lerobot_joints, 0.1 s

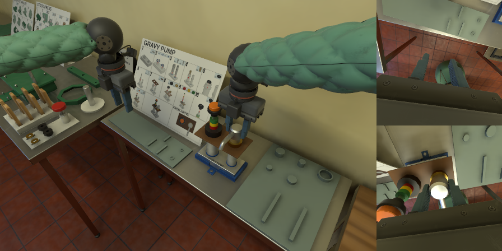R joints -44 136 28 98 121 -63 60, 799 -414 178, 0 0 -100, -51 -86 0, 39. L joints 96 19 -88 86 94 -94 37, 829 -68 216, 0 0 -100, -51 -86 -1, 43. Torso joints 588. Base. Camera 310 -368 637, 72 14 -68, 16 -99 -3
{"right_j1.pos": -44.1, "right_j2.pos": 136.0, "right_j3.pos": 28.2, "right_j4.pos": 98.2, "right_j5.pos": 120.5, "right_j6.pos": -63.0, "right_j7.pos": 59.8, "right_grip.pos": 35, "left_j1.pos": 95.7, "left_j2.pos": 18.7, "left_j3.pos": -87.6, "left_j4.pos": 86.1, "left_j5.pos": 94.3, "left_j6.pos": -94.4, "left_j7.pos": 36.7, "left_grip.pos": 39, "t1.pos": 587.7, "forward.pos": 0.0, "left.pos": 0.0, "turn_left.pos": 0.0}

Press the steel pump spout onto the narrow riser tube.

{"right_j1.pos": -44.0, "right_j2.pos": 135.9, "right_j3.pos": 28.3, "right_j4.pos": 98.2, "right_j5.pos": 120.6, "right_j6.pos": -63.2, "right_j7.pos": 59.7, "right_grip.pos": 30, "left_j1.pos": 95.7, "left_j2.pos": 18.7, "left_j3.pos": -87.6, "left_j4.pos": 86.1, "left_j5.pos": 94.3, "left_j6.pos": -94.4, "left_j7.pos": 36.7, "left_grip.pos": 39, "t1.pos": 587.9, "forward.pos": -0.1, "left.pos": 0.0, "turn_left.pos": 0.0}
